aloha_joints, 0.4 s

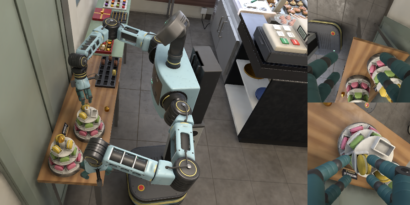R joints 96 35 -96 97 -74 77 130, 464 -59 194, -8 25 -97, -33 91 26, 24, tips 19 -20 131, 19 20 131, -19 21 131, -19 -20 132. L joints 105 86 -94 109 -76 93 30, 411 374 241, 2 -21 -98, 99 11 0, 63, tips 19 40 131, 19 -40 131, -19 -40 131, -19 40 131. Torso joints 690. Base. Camera 378 896 1203, -19 -66 -73, -98 16 11
[1.825, 1.505, -1.649, 1.897, -1.319, 1.625, 0.529, 0.57, 0.019, 0.040, 0.131, 0.019, -0.040, 0.131, -0.019, -0.040, 0.131, -0.019, 0.040, 0.131, 1.681, 0.609, -1.674, 1.695, -1.295, 1.338, 2.277, 0.22, 0.019, -0.020, 0.131, 0.019, 0.020, 0.131, -0.019, 0.021, 0.131, -0.019, -0.020, 0.132, 0.690, 0.000, 0.000, 0.000]

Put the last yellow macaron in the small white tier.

[1.822, 1.507, -1.651, 1.899, -1.321, 1.620, 0.528, 0.57, 0.019, 0.040, 0.131, 0.019, -0.040, 0.131, -0.019, -0.040, 0.131, -0.019, 0.040, 0.131, 1.730, 0.954, -1.682, 1.953, -1.293, 1.462, 2.009, 0.22, 0.019, -0.020, 0.131, 0.019, 0.020, 0.131, -0.019, 0.021, 0.131, -0.019, -0.021, 0.131, 0.692, 0.000, 0.000, 0.000]
